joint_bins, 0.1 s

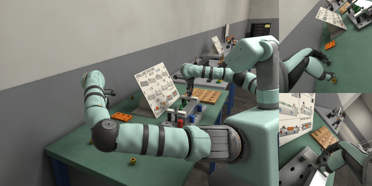R joints 101 42 -71 65 103 -129 144, 675 -213 122, 0 -1 -100, 50 -86 0, 27, tips 14 17 104, 20 56 105, 6 57 105. L joints 76 90 -44 85 130 -83 10, 571 398 193, 0 0 -100, -86 50 -1, 40, tips 13 -13 105, 20 -66 105, 6 -66 105. Torso joints 176. Base. Camera -258 661 589, 83 -45 -34, -49 -87 -4

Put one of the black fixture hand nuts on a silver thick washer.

129 128 128 128 129 127 128 43 127 121 129 129 131 130 128 132 130 128 120 126 121 120 131 128 176 128 130 128 128 126 128 128 125 128 128 128 128 128
